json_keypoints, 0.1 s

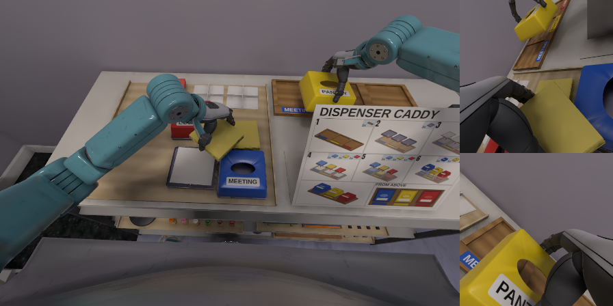R 634 -300 153, -1 0 -100, 100 0 -1, 96, tips 16 -24 116, 21 113 120, 5 114 121. L 451 51 116, -3 2 -100, -79 61 3, 96, tips 15 18 119, 22 -108 123, 4 -107 125. Base. Camera 122 3 565, 51 2 -86, 4 -100 0
{"right": {"points": [635.0, -300.4, 273.1, 576.4, -300.1, 153.4, 692.4, -300.2, 152.8], "thumb": [15.5, -24.3, 115.6], "index": [21.5, 113.0, 120.0], "middle": [4.9, 114.0, 120.8]}, "left": {"points": [453.5, 48.8, 236.0, 404.7, 86.4, 117.9, 496.4, 15.5, 114.3], "thumb": [14.7, 18.4, 119.3], "index": [21.8, -108.4, 123.2], "middle": [3.9, -106.5, 125.2]}, "base": [0.0, 0.0, 0.000]}

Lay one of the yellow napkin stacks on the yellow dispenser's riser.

{"right": {"points": [635.0, -300.4, 273.5, 576.4, -300.1, 153.8, 692.4, -300.2, 153.1], "thumb": [14.6, -23.7, 115.8], "index": [20.5, 104.7, 122.7], "middle": [5.1, 112.0, 121.3]}, "left": {"points": [439.0, 68.9, 236.0, 383.4, 98.8, 118.6, 485.6, 44.0, 113.6], "thumb": [14.1, 14.0, 120.5], "index": [21.4, -101.9, 125.6], "middle": [4.0, -103.7, 125.7]}, "base": [-0.1, 0.1, 0.000]}
